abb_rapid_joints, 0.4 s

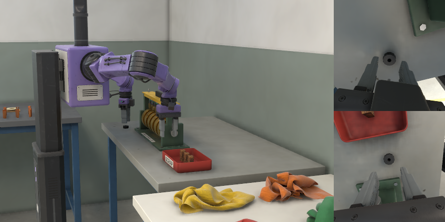R joints 123 76 40 136 -72 -86 -4, 351 -270 911, -1 0 -100, -100 7 1, 44. L joints 127 84 27 134 -83 -81 40, 340 312 864, 0 0 -100, -56 -83 0, 44. Torso joints 780. Base. Camera -384 -2103 1356, 36 92 -17, 93 -37 0
T_ROB_R: MoveAbsJ [122.9,75.7,40.3,135.6,-72.0,-86.0,-3.7], vmax, fine, tool0;
T_ROB_R: g_MoveTo 44.2;
T_ROB_L: MoveAbsJ [126.6,83.6,27.4,133.6,-82.7,-81.4,40.0], vmax, fine, tool0;
T_ROB_L: g_MoveTo 43.6;
Set_torso [780.0];
Set_base [0.0,0.0,0.0];

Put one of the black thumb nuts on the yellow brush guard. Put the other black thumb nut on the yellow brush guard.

T_ROB_R: MoveAbsJ [116.4,75.1,37.8,132.9,-81.7,-78.3,-6.3], vmax, fine, tool0;
T_ROB_L: MoveAbsJ [126.9,83.9,27.5,133.7,-82.4,-81.8,40.0], vmax, fine, tool0;
Set_torso [778.6];
